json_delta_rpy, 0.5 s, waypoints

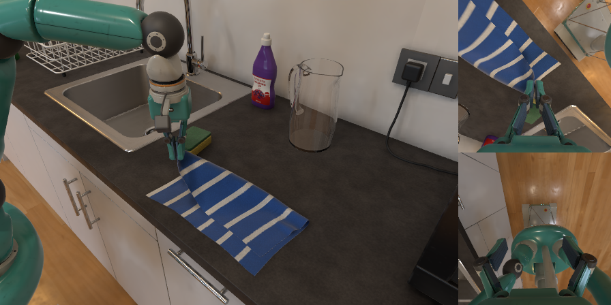R 366 64 1153, 0 0 -100, 0 -100 0, 96. L 320 521 1048, 0 0 -100, -74 -67 0, 2. Camera 780 192 1444, -56 59 -58, 73 69 -1

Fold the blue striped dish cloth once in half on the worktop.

{"right": {"position": {"x": -0.4, "y": 0.0, "z": 0.2}, "rotation": {"roll": 0.0, "pitch": -0.1, "yaw": 0.0}}, "left": {"position": {"x": -4.6, "y": -14.4, "z": -14.4}, "rotation": {"roll": 0.0, "pitch": 0.1, "yaw": 0.8}, "grip": 0.05}}
